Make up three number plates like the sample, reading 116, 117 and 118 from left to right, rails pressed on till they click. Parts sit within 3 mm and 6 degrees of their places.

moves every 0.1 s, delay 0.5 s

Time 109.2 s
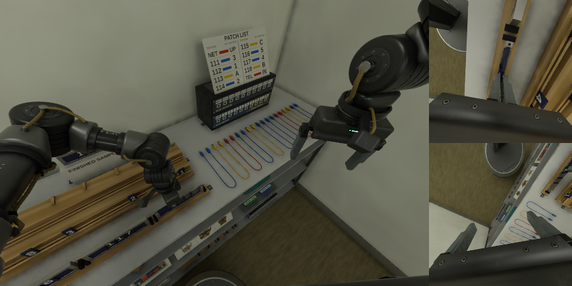C547 R561581302500600500403500524110e619498284 L458664315500600500444500583015e405567315

L501484516
L502484530
L504489541
L504496547
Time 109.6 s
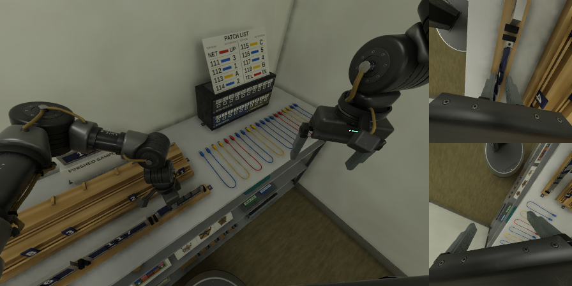C547 R561581302500600500403500524110e619498284 L458664315500600500444500583022e405566316

L504500549
L504500548e522496506
L504501543
L504503537
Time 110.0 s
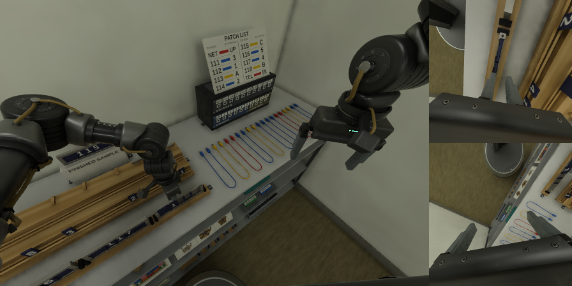C547 R561581302500600500403500524110e620498284 L459657324500600500444500583022e406561317

L502505525
L501506514
L500505505
L500503501
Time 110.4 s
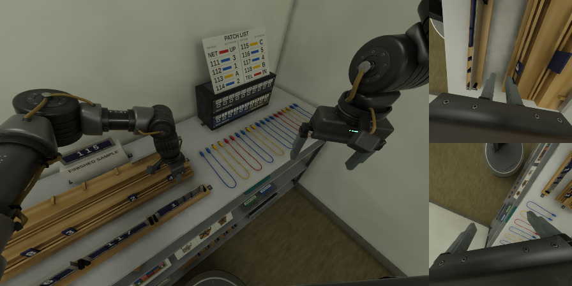C547 R561581302500600500403500524110e619498284 L461657344500600499444500583022e415560318

hold
hold
hold
L500504500
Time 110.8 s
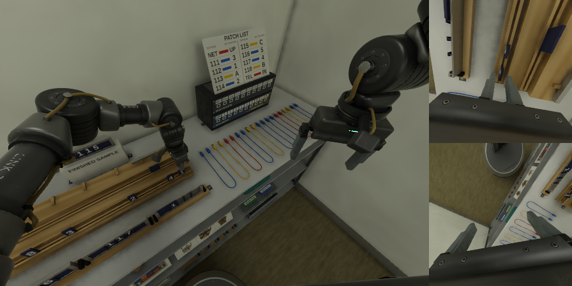C547 R561581302500600500403500524110e619498284 L462659354500600499444500583022e420562319

L500508500
L500510499
L500509499
hold
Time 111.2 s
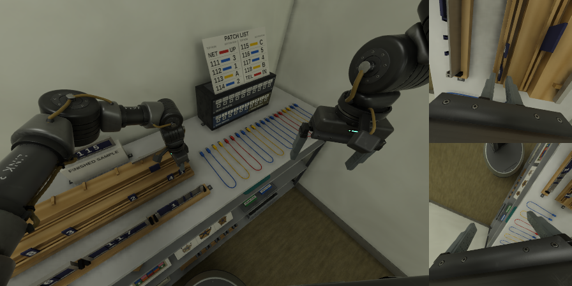C547 R561581302500600500403500524110e619498284 L462659354500600500444500583022e420562319

hold
hold
L499500500500500500478
hold
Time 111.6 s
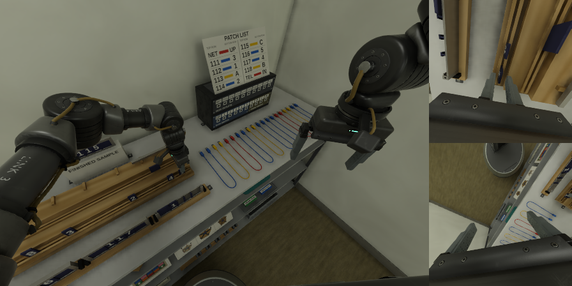C547 R561581302500600500403500524110e620498284 L462663354500600500444500583022e421565319

hold
hold
hold
hold
hold
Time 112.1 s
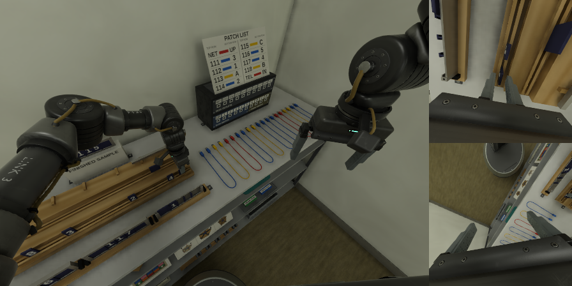C547 R561581302500600500403500524110e619498284 L462664354500600500444500583021e421565319

hold
L500493500
L500484499
L501473494
L502469486e489477499
L502475472e484481498
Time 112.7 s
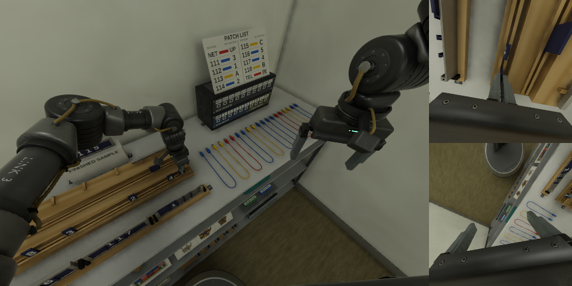C547 R561581302500600500403500524110e619498284 L462664354500600500444500583004e421565319

L503486458e481490497
L504495451e484498497
L504498450
L504501454
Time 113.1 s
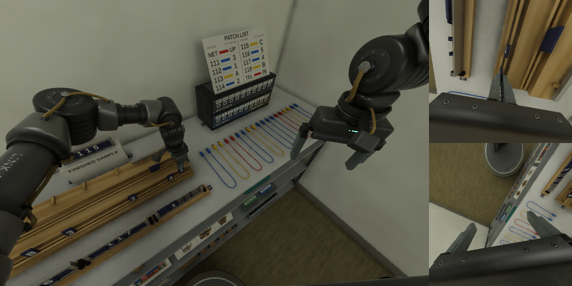C547 R561582302500600500403500524110e619499284 L462654351500600500444500583004e417558319

L504504460e499500500
L503506474e504496502
L501507485e504497502
L501505494
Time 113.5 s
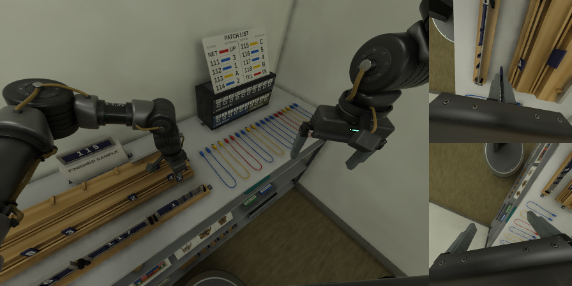C547 R561581302500600500403500524110e620498284 L464650332500600501444499583004e411556318

L500503499
hold
hold
hold
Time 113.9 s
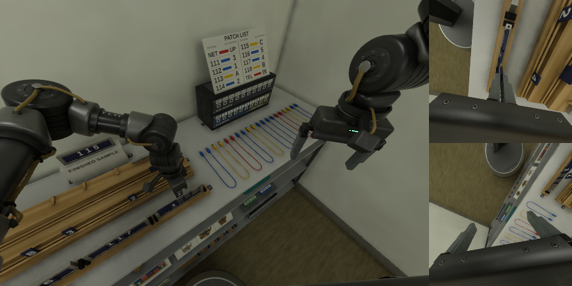C547 R561581302500600500403500524110e619499284 L465652320500600500444500583004e411556318

L500502500
L500505500
L500508500
L500511500
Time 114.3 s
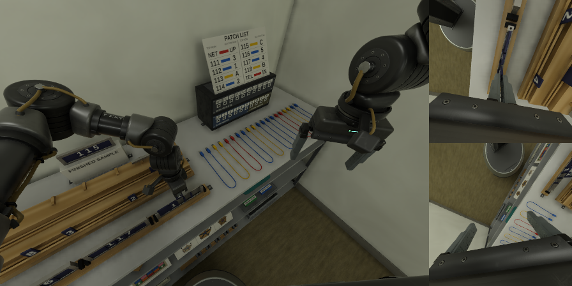C547 R561581302500600500403500524110e620499284 L465653319500600500444500583004e411556318

L500518499
L500522499
L500518500
L500512500
hold
